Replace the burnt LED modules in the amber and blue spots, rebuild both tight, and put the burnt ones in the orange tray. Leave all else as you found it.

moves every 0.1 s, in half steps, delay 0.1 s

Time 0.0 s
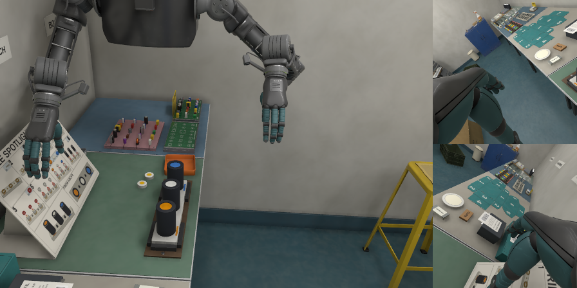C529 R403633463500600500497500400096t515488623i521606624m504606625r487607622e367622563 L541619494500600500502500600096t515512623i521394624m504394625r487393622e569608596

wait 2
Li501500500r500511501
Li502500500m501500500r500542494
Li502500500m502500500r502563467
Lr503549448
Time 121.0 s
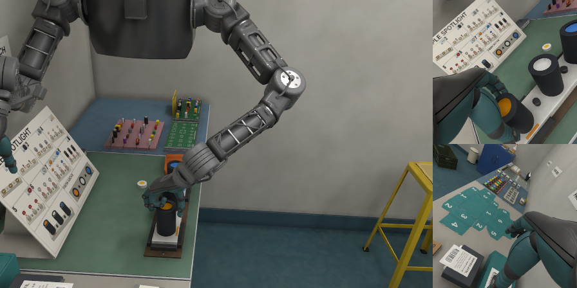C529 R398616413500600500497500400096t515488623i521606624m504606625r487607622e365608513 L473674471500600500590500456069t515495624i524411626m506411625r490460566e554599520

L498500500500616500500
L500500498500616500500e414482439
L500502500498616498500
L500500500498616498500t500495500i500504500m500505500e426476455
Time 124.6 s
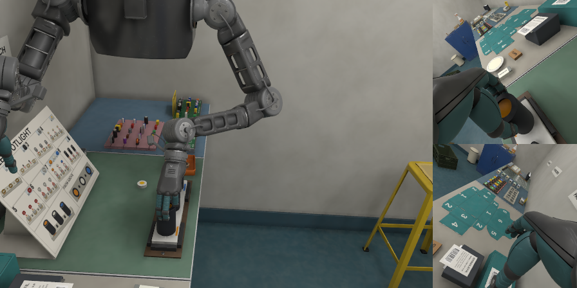C529 R398616413500600500497500400096t515488623i521606624m504606625r487607622e365608513 L474674471499600500488500599049t515487625i524423625m506423625r490457556e539630558

L500498498500382498500
L500498498500384498500e373526479
L500498498500396498500
L498498498502414498500t502481497i499506499m500506498
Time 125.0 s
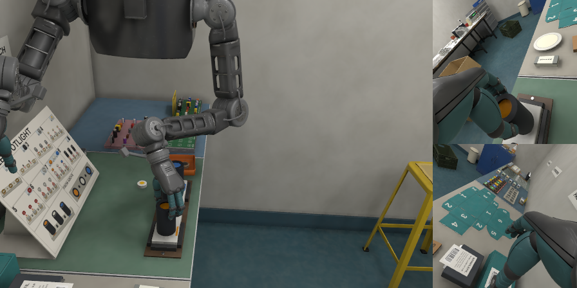C529 R398616413500600500497500400096t515488623i521606624m504606625r487607622e365608513 L474674472499600499420500560049t515488624i524423625m505424625r490457556e513636557

L496498498502442498500t501490499i500502499m500503499e435500478
L496498498t501500500i500499500m500499500
Lt501503500i500498500m500498500
L496498500t502504500i500496500m500496500
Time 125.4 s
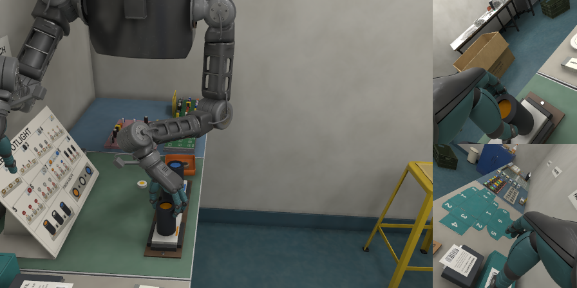C529 R398616413500600500497500400096t515488623i521606624m504606625r487607622e365608513 L474674472500600499407500537053t515490624i524422625m505422625r490457556e505636554

Lt501508500i500490500m500489500r500501503
L496500500500502500500t500506500m501491500r500502506
L498500500500522500500t500502500r500503507
L500500502500552500500r500501505
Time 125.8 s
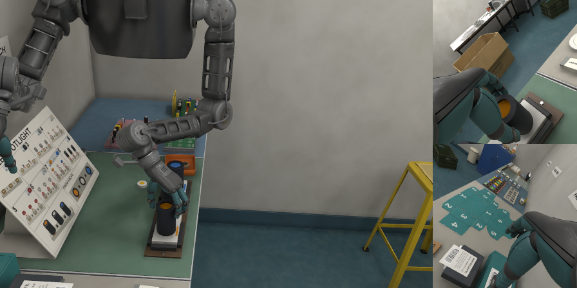C529 R398616413500600500497500400096t515488623i521606624m504606625r487607622e365608513 L473674471500600499410500543069t515496624i524412625m506412625r490459561e506636554

L502500502500580500500t500499500r500500504
L502500502500600500500e620484514
L502500500500612500500r500500502
L502500500500616500500
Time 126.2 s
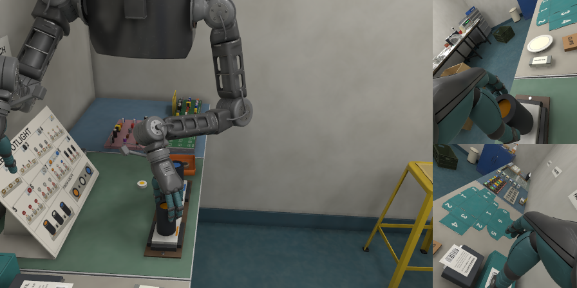C529 R398616413500600500497500400096t515488623i521606624m504606625r487607622e365608513 L473674472500600500456501590068t515495624i524412625m506412625r490460565e529633557

L500500502500616500500
L500500500500614502500e621428466
L500498498502612502500
L502498498502608502500
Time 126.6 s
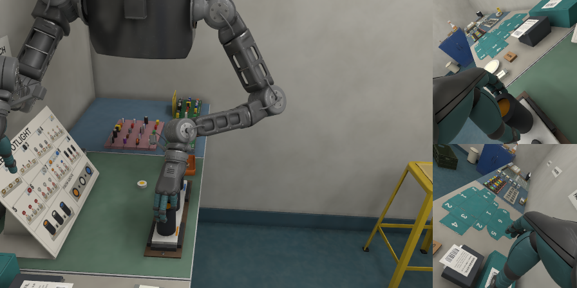C529 R398616413500600500497500400096t515488623i521606624m504606625r487607622e365608513 L473674472501600500537500593068t515495624i524412625m506412625r490460566e553620551

L500498498500602502500
L500500498500596502500
L500500496502590502500e523428421
L500498496502588502500e509426412
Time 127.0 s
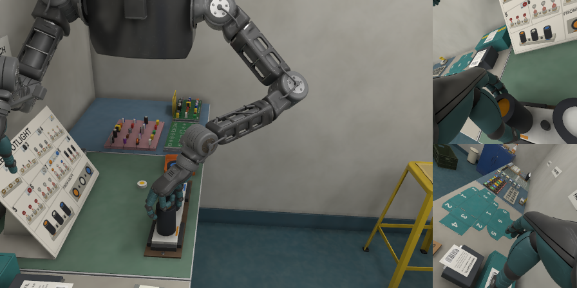C529 R398616413500600500497500400096t515488623i521606624m504606625r487607622e365608513 L473675472501600500589499547068t515495624i524412625m506412625r490460566e562605537

L504498494500588502500e491446422
L502498496502592502500
L496500498502602502500
L496498498500610502500
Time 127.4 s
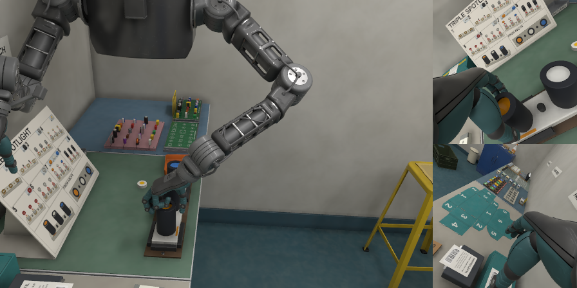C529 R398616413500600500497500400096t515488623i521606624m504606625r487607622e365608513 L474674471500600500598500481068t515495624i524412625m506412625r490460566e557599523

L496498498500614500500
L498498498500616498500e415494427
L498500498500616498500
L500498498500616498500
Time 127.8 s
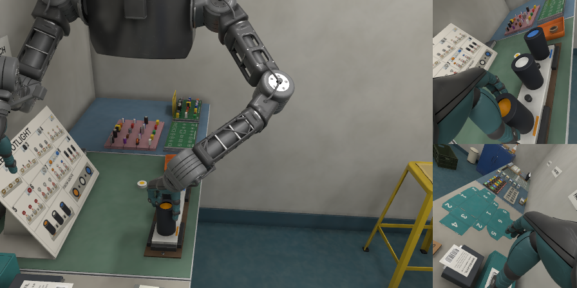C529 R398616413500600500497500400096t515488623i521606624m504606625r487607622e365608513 L473674471499600499552500415068t515495624i524412625m506412625r490460566e540599510

L500500500500616498500
L498500500500616498500t500495500i500506500m500505500e427478459
L500500500500616498500
L502500500498610498500t500495500i500505500m500505500
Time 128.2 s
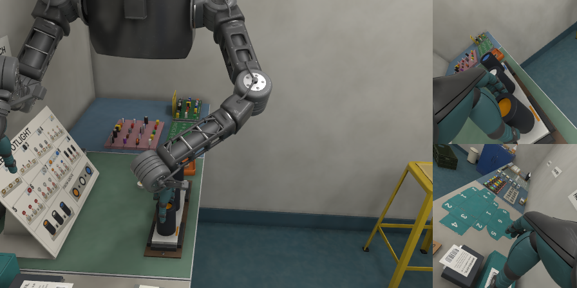C529 R398616413500600500497500400096t515488623i521606624m504606625r487607622e365608513 L473674471499600500472500404060t516491624i524417625m506415625r490460566e525595501

L500500502498588498500t499495500i500505500m500505500e471474479
L500500500500560498500i500505500m500505500e481466479
L500498498500530498500t500496500i500505500m500505500
L500500498500510500500t500496500i499500500m500505500
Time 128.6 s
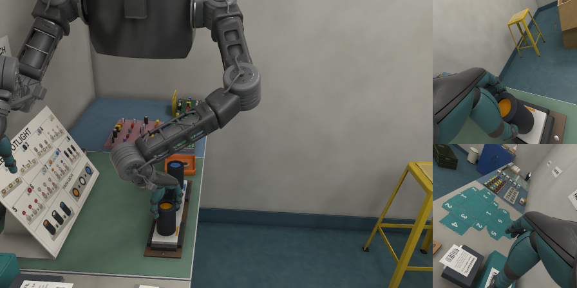C529 R398616413500600500497500400096t515488623i521606624m504606625r487607622e365608513 L473674472500600500431500427052t515487624i524421625m506420625r490460566e521590497

Lt500496500i500502500m500502500
Lt500489499i499505500m500504499r500500497
Lt501483498i499509499m500508498
L500500500r500500497
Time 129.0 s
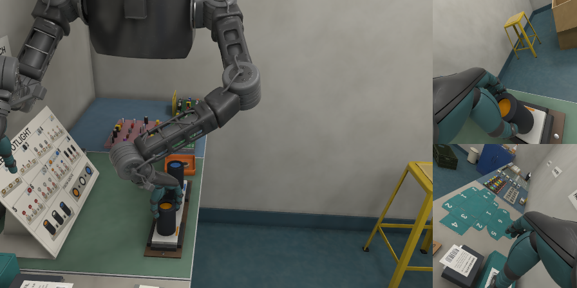C529 R398616413500600500497500400096t515488623i521606624m504606625r487607622e365608513 L473674471500600500431500428049t515485624i524421626m506421625r490460564e521590497

L500500500500492500500t501483498i499511499m500510498r500500497
L500500502500466500500t500483497
L500500502500436500500r500500497
L500500502500410500500t501482497r500499497e531514515
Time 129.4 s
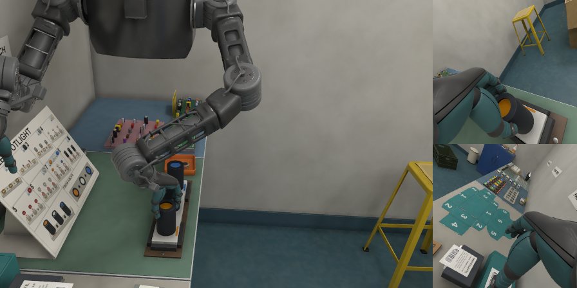C529 R398616413500600500497500400096t515488623i521606624m504606625r487607622e365608513 L473674472500600500450500414049t515486624i524422626m506422625r490460560e523592499

L498500500500394500500
L498498500500386500500i499509498r500499497
L498498500500386500500e573514537
L498500500500386500500
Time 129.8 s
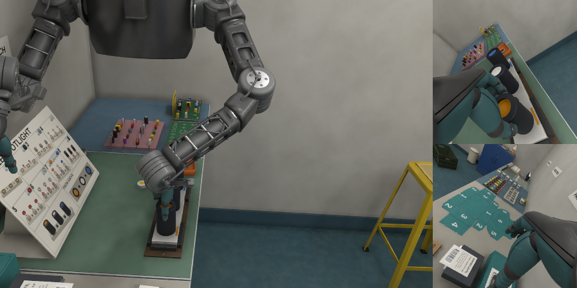C529 R398616413500600500497500400096t515488623i521606624m504606625r487607622e365608513 L473674472501600500527500404049t515486624i524422625m506422625r490458557e535595504

L498498498500386500500i499509499r500499499
L498498498500386502500e586502559
L498498498500386502500
L498498498500390500500
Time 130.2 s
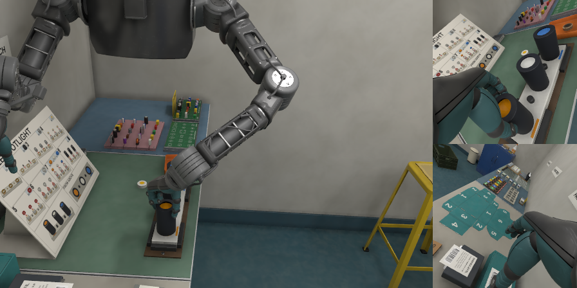C529 R398616413500600500497500400096t515488623i521606624m504606625r487607622e365608513 L473674471501600500589499455049t515486624i524422625m506422625r490457556e552596516

L498500498500396500500
L500500498500404500500
L500500500500412502500e536506549
L498500500500416502500e520534561
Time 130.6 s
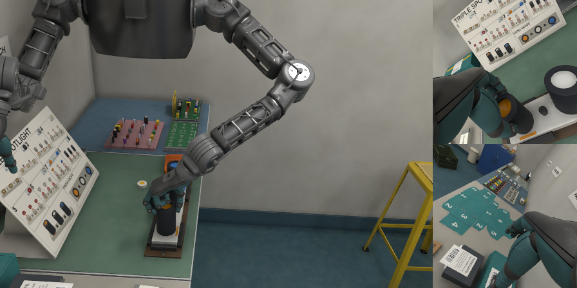C529 R398616413500600500497500400096t515488623i521606624m504606625r487607622e365608513 L473674471501600500597499523049t515486624i524422625m506422625r490457556e562596527

L498498500500418500500e503562574
L498500498500416500500e487572578
L498500498500410500500
L500500498500402498500
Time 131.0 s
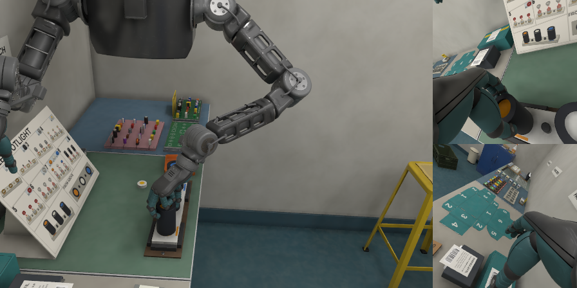C529 R398616413500600500497500400096t515488623i521606624m504606625r487607622e365608513 L473674471500600500572500569049t514486624i524423625m506422625r490457556e562605539

L500498496500394498500
L500498496498388498500
L502498498498384498500
L502498498500382498500t503481497m500508498
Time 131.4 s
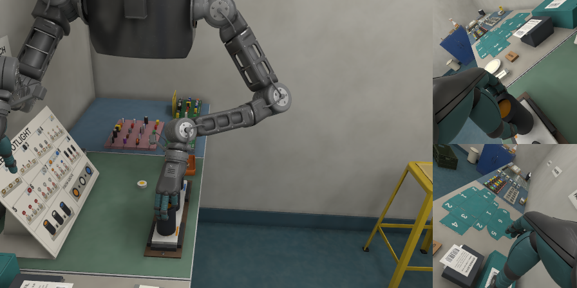C529 R398616414500600500497500400096t515488623i521606624m504606625r487607622e365608513 L473674471499600500494500600049t514486624i524423625m506422625r490457556e545625552

L502498498500382498500e372560503
L500498498502384498500
L500498498502390498500e381526478
L500498498502408498500
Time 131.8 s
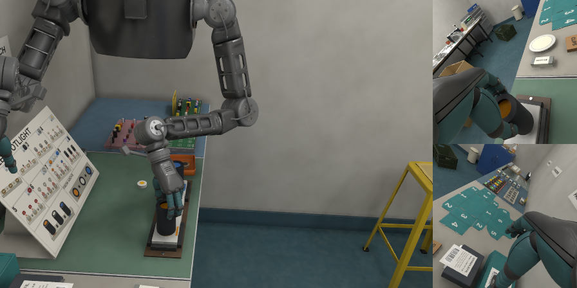C529 R398616413500600500497500400096t515488623i521606624m504606625r487607622e365608513 L473674472499600500429500570049t515487624i524423625m506423625r490457556e526634553

L498498500502434498500t502488499i499505499m500504499e431504477
L498498500502466498500t501498500i500501500m500501500
L496498500t501502500i500498500m500498500
Lt501504500i500496500m500496500
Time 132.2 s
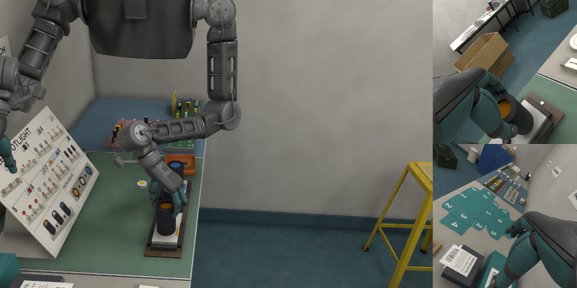C529 R398616413500600500497500400096t515488623i521606624m504606625r487607622e365608513 L473674472500600500407500537052t514488624i524422625m506422625r490457556e511635549

Lt501507500i500491500m500492500r500501502
L498500500500502500500i500490500m500490500r500501505
L500502502500514500500i500494500m500494500r500501505
L500502502500542500500t500501500r500501506
